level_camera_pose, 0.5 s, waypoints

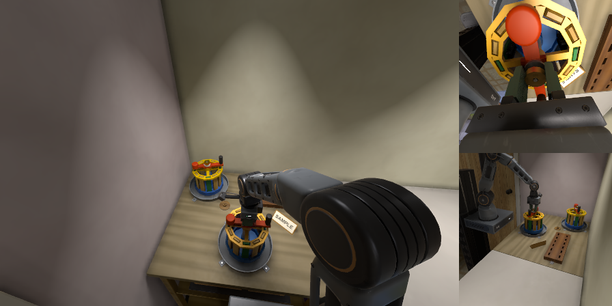R 69 571 365, 0 100 0, 9 0 100, 30. Base. Camera 769, 0 59 81, 100 0 0
R517643341500600500509500600030 B500500500

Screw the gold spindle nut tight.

R517643341500600500583500556000
